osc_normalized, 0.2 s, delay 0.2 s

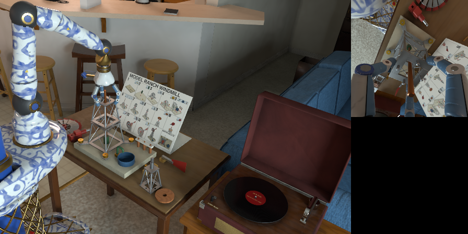R 333 -177 272, 2 0 -100, 97 -23 2, 75, tips 0 -40 146, 41 25 146, -41 25 146. Base. Camera -813 -949 1009, 81 30 -51, 39 -92 8

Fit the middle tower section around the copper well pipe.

[-0.004, -0.001, -0.016, 0.000, 0.000, 0.000, 0.16, 0.000, 0.000, 0.000, 0.000, 0.000, 0.000, 0.000, 0.000, 0.000, 0.000, 0.000, 0.000]
